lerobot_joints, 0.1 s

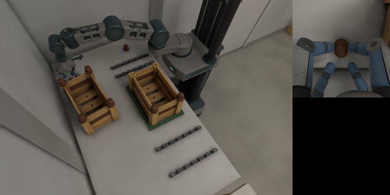R joints 13 -5 61 39 0 75 -53, 776 -112 59, 9 -1 -100, 70 71 6, 46, tips 0 -33 158, 32 0 158, 0 33 157, -33 0 157. Torso joints 589. Base. Camera 683 710 979, -24 -45 -86, -89 46 1
{"j1.pos": 12.9, "j2.pos": -5.1, "j3.pos": 61.3, "j4.pos": 39.0, "j5.pos": -0.4, "j6.pos": 74.5, "j7.pos": -52.5, "grip.pos": 29, "thumb_x.pos": 0.0, "thumb_y.pos": -32.6, "thumb_z.pos": 157.6, "index_x.pos": 32.2, "index_y.pos": 0.0, "index_z.pos": 157.5, "middle_x.pos": 0.0, "middle_y.pos": 32.8, "middle_z.pos": 157.3, "ring_x.pos": -33.0, "ring_y.pos": 0.0, "ring_z.pos": 157.5, "t1.pos": 589.0, "forward.pos": 0.0, "left.pos": 0.0, "turn_left.pos": 0.0}

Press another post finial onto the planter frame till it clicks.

{"j1.pos": 13.2, "j2.pos": -5.5, "j3.pos": 62.0, "j4.pos": 41.5, "j5.pos": -0.2, "j6.pos": 71.2, "j7.pos": -52.6, "grip.pos": 29, "thumb_x.pos": 0.0, "thumb_y.pos": -32.6, "thumb_z.pos": 157.7, "index_x.pos": 32.1, "index_y.pos": 0.0, "index_z.pos": 157.6, "middle_x.pos": 0.0, "middle_y.pos": 32.9, "middle_z.pos": 157.3, "ring_x.pos": -33.1, "ring_y.pos": 0.0, "ring_z.pos": 157.0, "t1.pos": 589.0, "forward.pos": 0.3, "left.pos": 0.0, "turn_left.pos": 0.0}
